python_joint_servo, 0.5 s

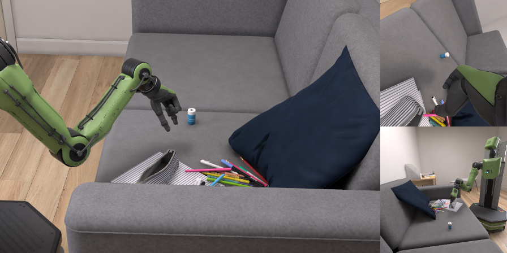R joints 24 9 103 -91 -38, 576 -263 594, 5 -51 -86, 89 42 -19, 31, tips 15 15 125, 15 78 126, 6 44 74, -10 40 66. Torso joints 392. Camera -468 -1371 1539, 60 59 -53, 71 -70 3
arm.servo_j([0.427, 0.160, 1.792, -1.597, -0.671])
arm.gripper.move(0.031)
arm.move_thumb(0.015, 0.015, 0.125)
arm.move_index(0.015, 0.078, 0.126)
arm.move_middle(0.006, 0.044, 0.074)
arm.move_ring(-0.010, 0.040, 0.066)
torso.move(0.392)

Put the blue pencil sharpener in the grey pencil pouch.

arm.servo_j([0.589, 0.012, 1.452, -1.229, -0.900])
arm.gripper.move(0.029)
arm.move_thumb(0.015, 0.017, 0.124)
arm.move_index(0.015, 0.078, 0.125)
arm.move_ring(-0.010, 0.040, 0.065)
